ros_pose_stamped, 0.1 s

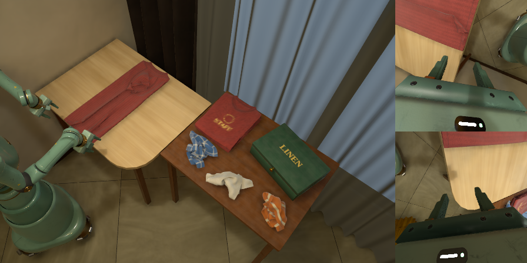R 439 -240 149, 42 3 -90, 90 12 42, 62. L 418 113 146, 34 1 -94, -94 -5 -34, 61. Base. Camera 146 -1187 1615, 41 34 -84, 66 -75 2
right_pose: {position: {x: 0.4385, y: -0.2397, z: 0.1490}, orientation: {x: 0.645, y: 0.732, z: 0.156, w: 0.153}}
right_gripper: {position: 0.0620}
left_pose: {position: {x: 0.4176, y: 0.1126, z: 0.1456}, orientation: {x: -0.715, y: 0.677, z: -0.123, w: 0.124}}
left_gripper: {position: 0.0611}
base: {forward: 0.0000, left: 0.0000, turn_left: 0.000}

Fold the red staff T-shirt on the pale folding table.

right_pose: {position: {x: 0.4370, y: -0.2100, z: 0.1467}, orientation: {x: 0.675, y: 0.706, z: 0.151, w: 0.150}}
left_pose: {position: {x: 0.4298, y: 0.1165, z: 0.1460}, orientation: {x: -0.700, y: 0.686, z: -0.141, w: 0.141}}
base: {forward: 0.0000, left: 0.0003, turn_left: 0.000}
